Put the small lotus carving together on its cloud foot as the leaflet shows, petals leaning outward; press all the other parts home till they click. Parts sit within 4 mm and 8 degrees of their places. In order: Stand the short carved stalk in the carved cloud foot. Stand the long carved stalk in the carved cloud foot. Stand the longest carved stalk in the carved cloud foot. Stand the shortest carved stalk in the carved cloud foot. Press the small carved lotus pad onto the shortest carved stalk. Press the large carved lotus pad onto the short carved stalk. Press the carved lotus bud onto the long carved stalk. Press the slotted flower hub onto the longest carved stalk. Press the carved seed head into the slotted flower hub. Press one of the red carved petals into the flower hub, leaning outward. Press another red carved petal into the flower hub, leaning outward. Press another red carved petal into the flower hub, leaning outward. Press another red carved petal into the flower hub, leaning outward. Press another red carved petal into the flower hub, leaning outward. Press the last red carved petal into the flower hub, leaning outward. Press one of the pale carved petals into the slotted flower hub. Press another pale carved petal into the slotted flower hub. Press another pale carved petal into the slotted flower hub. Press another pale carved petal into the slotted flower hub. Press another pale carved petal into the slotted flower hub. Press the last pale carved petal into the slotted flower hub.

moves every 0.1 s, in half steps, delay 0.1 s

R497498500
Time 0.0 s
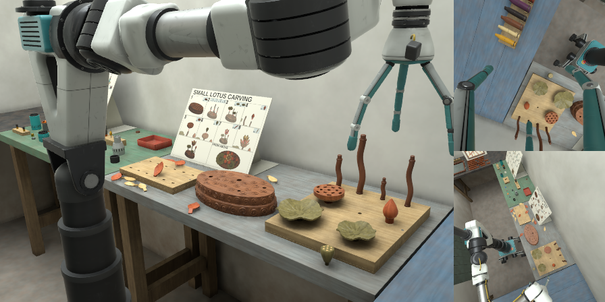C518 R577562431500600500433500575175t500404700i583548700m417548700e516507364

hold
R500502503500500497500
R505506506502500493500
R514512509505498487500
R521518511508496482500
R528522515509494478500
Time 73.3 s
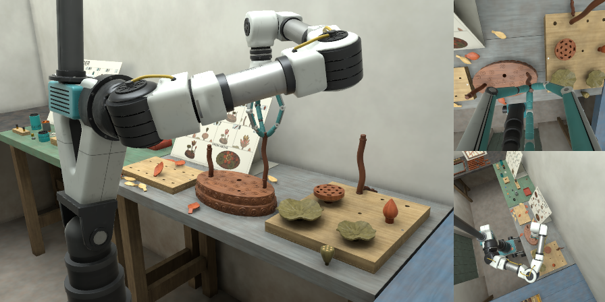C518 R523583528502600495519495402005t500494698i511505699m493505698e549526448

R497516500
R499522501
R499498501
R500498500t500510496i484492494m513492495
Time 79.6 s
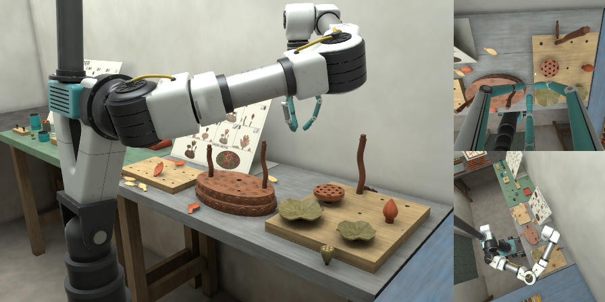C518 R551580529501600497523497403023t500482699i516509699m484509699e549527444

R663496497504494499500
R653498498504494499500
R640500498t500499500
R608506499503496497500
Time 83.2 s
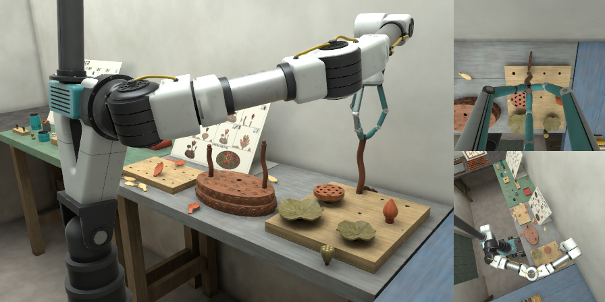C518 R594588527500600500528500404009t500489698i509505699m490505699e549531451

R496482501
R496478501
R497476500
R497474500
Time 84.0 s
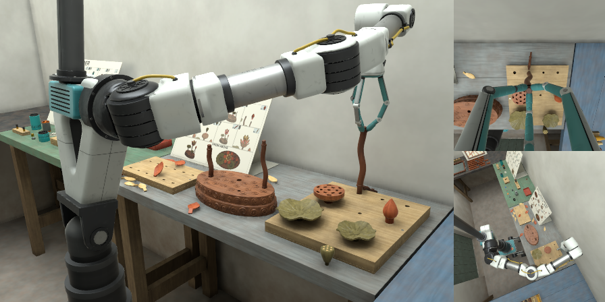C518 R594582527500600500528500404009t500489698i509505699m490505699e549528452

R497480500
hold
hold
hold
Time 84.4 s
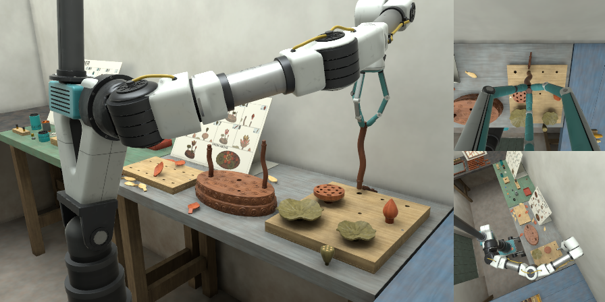C518 R594578527500600500528500404009t500489698i509505699m490505699e548526453

Ri482488491m520490491
hold
hold
R484494501
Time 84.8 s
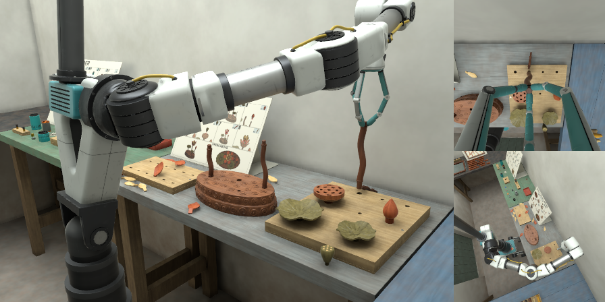C518 R594578527500600500528500404009t500489698i509505699m490506699e548526453

R469490504
R434484512500498500500
R403480519
R372478523
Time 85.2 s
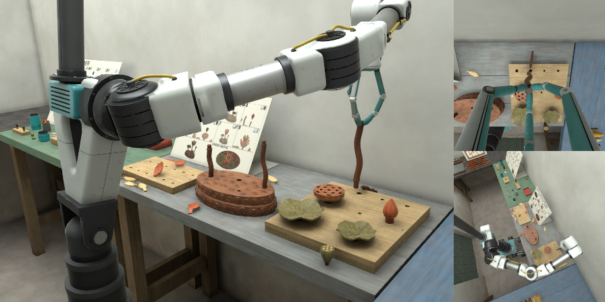C518 R590577528500600500528500404009t500489698i509505699m490506699e548526451

R353478527500498500500
R343480528
R339480529499498501500
R336480529499498501500e495488513
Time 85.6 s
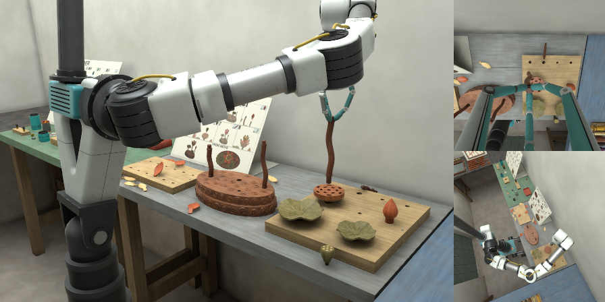C518 R569574532501600500529500404009t500489698i509505699m490506698e548525448

R338480528e489466518
R338482528499498501500m519489492e486458526
R338484528e486464535
R338488528500496503500e484476545
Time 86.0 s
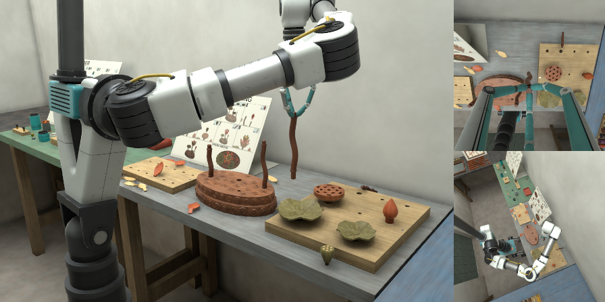C518 R543571537502600500530499405009t500489698i509505699m490506699e547520451

R340492528
R352498525
R370504522500498500500
R404510517
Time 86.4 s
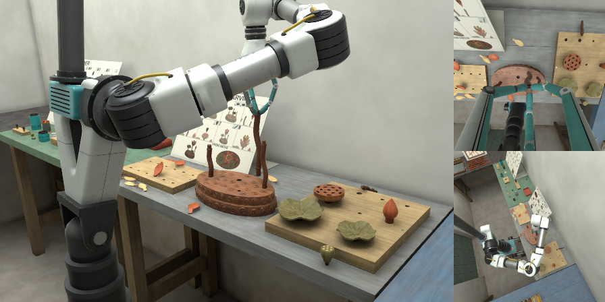C518 R517570542501600500532499405009t500489698i509505699m490506699e544516460

R439514510
R467514503
R484512501500500503500
hold
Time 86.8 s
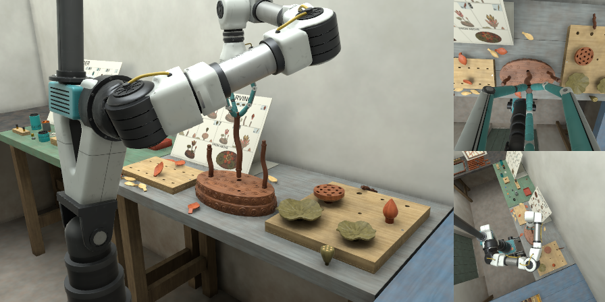C518 R505572544502600499532499405009t500489698i509505699m490506699e542515466

Ri481489492m518488492
hold
hold
R499500501
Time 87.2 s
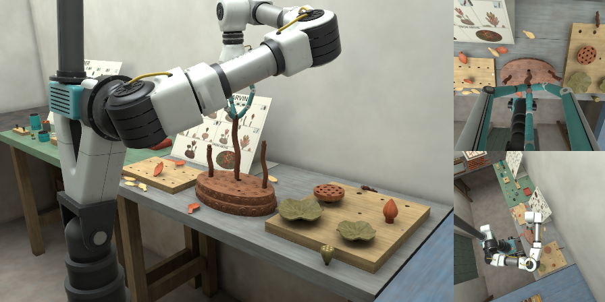C518 R504573544500600499532499405009t500489698i509505699m490505699e542516466

R501500504
R501502507
R502502509
R501504507
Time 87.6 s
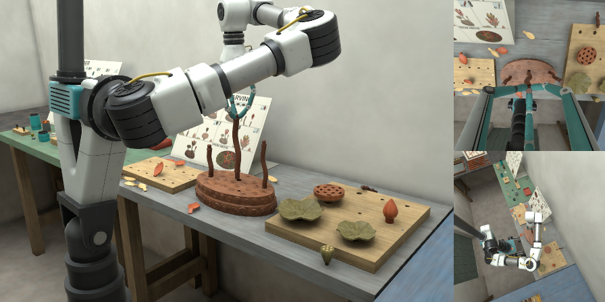C518 R505573545500600499532499405009t500489698i509505699m490505699e542516466

R498504504
R497506503
hold
R497506500
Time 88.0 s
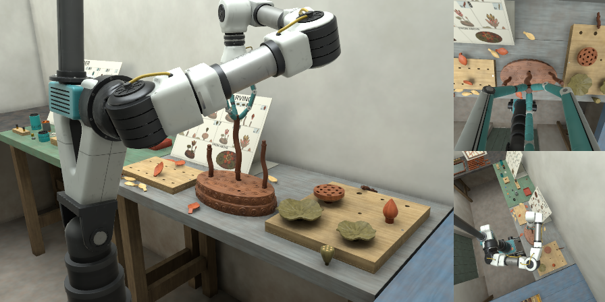C518 R505574545500600499532499405009t500489698i509505699m490505699e542517467

R497506500
R497510500
R497498500
hold
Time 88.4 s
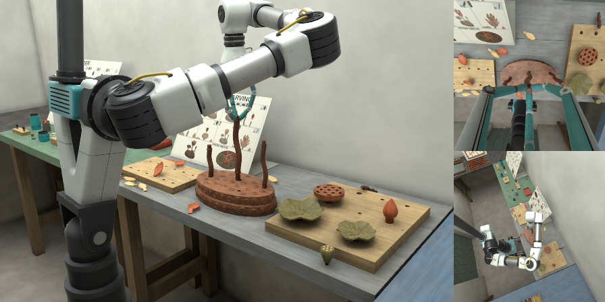C518 R505575545500600500532500405009t500489698i509505699m490505698e542517467

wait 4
R497498500
R497496500
R500494500
R503494500
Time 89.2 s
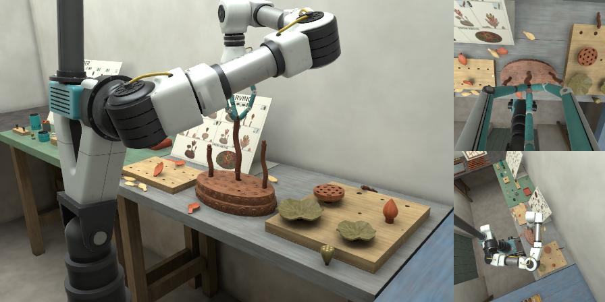C518 R505574545500600499532499405009t500489698i509505699m490505699e542517467

R504496499
hold
hold
R497500500
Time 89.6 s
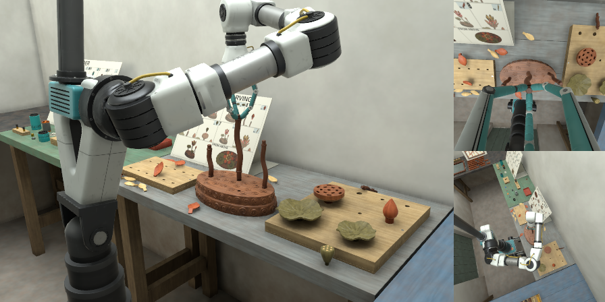C518 R506574545500600499532499405009t500489698i509505699m490505699e543517466

Rt500514495i482488491m519489491
hold
hold
hold
hold
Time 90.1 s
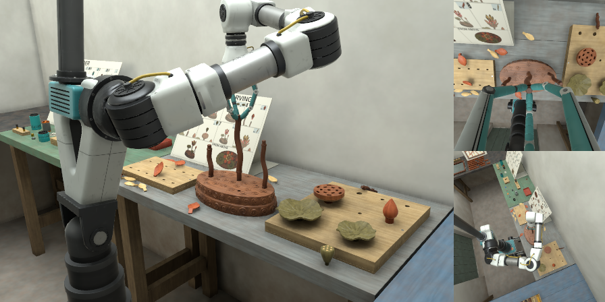C518 R506574545500600499532499405009t500489698i509505699m490506698e543517466

R499498499
hold
R499500499
R497502500
R497504500
R497506500
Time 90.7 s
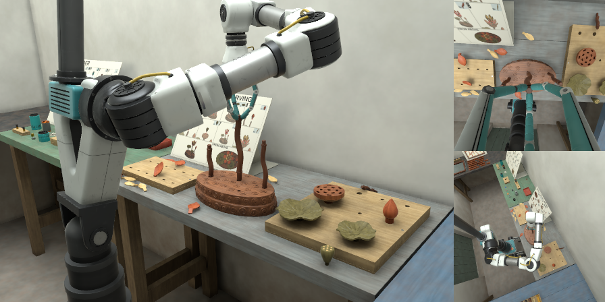C518 R506574545500600499532499405009t500489698i509505699m490506698e543517466

R497508500
R497510500
R497512500
R497512500
